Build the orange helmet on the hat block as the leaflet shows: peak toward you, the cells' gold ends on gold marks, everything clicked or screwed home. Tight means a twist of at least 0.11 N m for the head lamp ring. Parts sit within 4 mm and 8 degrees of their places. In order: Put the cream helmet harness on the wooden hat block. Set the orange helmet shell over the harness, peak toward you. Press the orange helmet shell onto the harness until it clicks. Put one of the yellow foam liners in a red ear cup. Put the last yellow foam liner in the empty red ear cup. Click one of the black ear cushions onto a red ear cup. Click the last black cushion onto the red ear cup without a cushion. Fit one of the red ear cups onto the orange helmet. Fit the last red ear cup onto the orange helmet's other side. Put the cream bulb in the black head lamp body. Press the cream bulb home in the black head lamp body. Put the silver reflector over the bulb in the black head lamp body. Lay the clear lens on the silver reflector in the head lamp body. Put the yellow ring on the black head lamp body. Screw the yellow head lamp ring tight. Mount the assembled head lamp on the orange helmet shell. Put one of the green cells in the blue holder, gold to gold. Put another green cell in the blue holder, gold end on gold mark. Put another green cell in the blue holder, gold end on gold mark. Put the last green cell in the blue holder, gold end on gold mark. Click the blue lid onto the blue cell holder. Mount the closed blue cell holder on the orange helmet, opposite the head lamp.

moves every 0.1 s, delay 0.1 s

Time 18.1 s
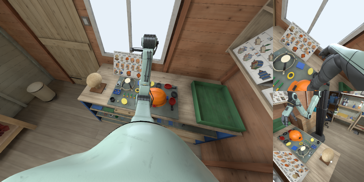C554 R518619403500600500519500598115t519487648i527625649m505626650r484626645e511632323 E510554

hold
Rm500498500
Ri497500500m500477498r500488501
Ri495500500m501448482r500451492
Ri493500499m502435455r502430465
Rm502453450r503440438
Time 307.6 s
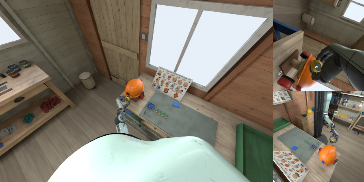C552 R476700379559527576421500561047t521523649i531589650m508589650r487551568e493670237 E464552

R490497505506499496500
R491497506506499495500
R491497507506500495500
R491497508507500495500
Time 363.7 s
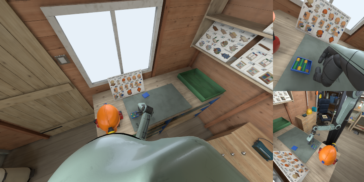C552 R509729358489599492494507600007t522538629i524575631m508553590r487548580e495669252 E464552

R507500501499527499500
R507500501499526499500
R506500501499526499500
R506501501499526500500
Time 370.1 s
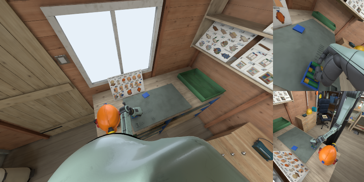C552 R502736355498600505595500530001t522540629i525568631m508553576r486551568e489669255 E464552

R499501502
R499500503
hold
R500500501
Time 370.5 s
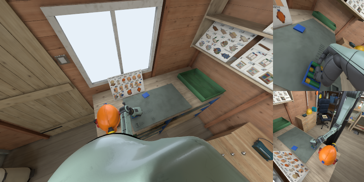C552 R502737356498600505595500530001t522540629i525568631m508553576r486551568e489669256 E464552

R500501500
R500502500
R500502500501500500500
R500501500503500501500
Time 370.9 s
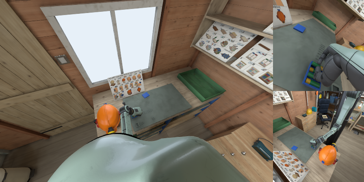C552 R502738357498600505595500530001t522540629i525568631m508553576r486551568e489669256 E464552

R500500499505500502500t500504499i501496498m500501500r500501500
R500500499504500501500t500501499i500499499m500501500r500501500
R500501499t500499500i500501500m500499500r500499500
Rm500499500r500499500
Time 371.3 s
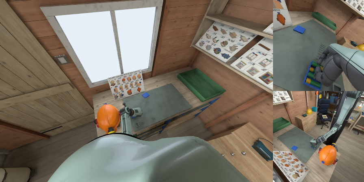C552 R502738357496599511595500530002t522540629i525568631m508554576r486552568e489669253 E464552

Rt500498500i500501500
Rt500497500i499505500m500499505r500499504
R500500500t500497500i499506500m500500507r500499506
Rt500499500m500501509r500497508
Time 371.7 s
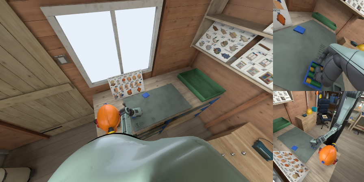C552 R502738356497599511595500530004t522539629i524570631m508553577r486550568e489669253 E464552

Rm500500508r500499507
Rm500500506r500500506
Ri500500499
Rm500500502r500500502
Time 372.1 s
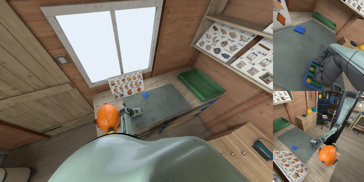C552 R502739357497599511595500530007t522538629i524575631m508552587r487548578e489669253 E464552

hold
hold
R500497500
R500493500
R500488500
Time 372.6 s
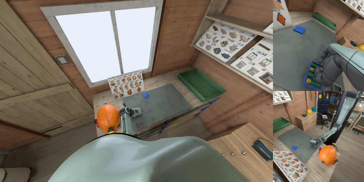C552 R502738357497599511595500530007t522538629i524575630m508552589r487548580e489669253 E464552

R500484500
R500487500
R500491500
hold
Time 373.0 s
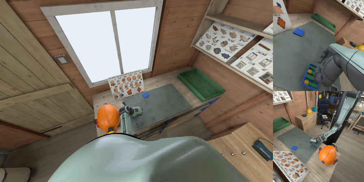C552 R502732357497599511595500530007t522538629i524575630m508552589r487548580e489670252 E464552

R500499500
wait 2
Rt500500501i500502503m499500501
Rt501491510i498512512m499501511
Rt500475519i501529520m498517541
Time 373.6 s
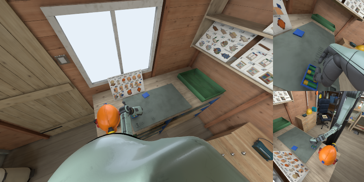C552 R502731357497599511595500530008t522537629i524576632m508552590r487548580e489670252 E464552

Rt501462518i505542515m498543555
Rt499463509i505537505m500568545
Rt498474501i507519499m502550520
Rt497488499i504507499m502530503
